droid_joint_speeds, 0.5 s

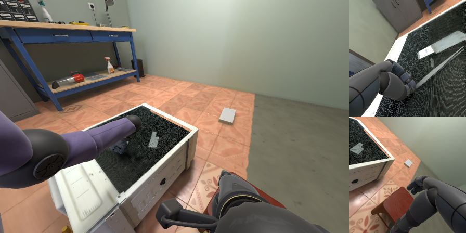R joints 16 -1 -56 114 -36 -86 48, 413 16 494, 0 0 -100, 100 0 0, 83, tips 17 -11 104, 26 92 107, 7 92 107. L joints 35 10 10 56 -27 -83 115, 481 480 313, 1 -1 -100, 53 -85 1, 0, tips 17 -36 105, 26 -42 106, 7 -42 106. Torso joints 64. Camera 285 47 780, 71 43 -56, 52 -85 0

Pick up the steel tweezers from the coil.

[0.00, 0.00, 0.00, 0.00, 0.00, 0.00, 0.00, 0.00, 0.000, 0.000, 0.000, 0.000, 0.000, 0.000, 0.000, 0.000, 0.000, -0.13, 0.07, -0.09, 0.44, 0.14, -0.32, -0.07, 1.00, 0.000, 0.000, 0.000, 0.000, 0.000, 0.000, 0.000, 0.000, 0.000, 0.000]
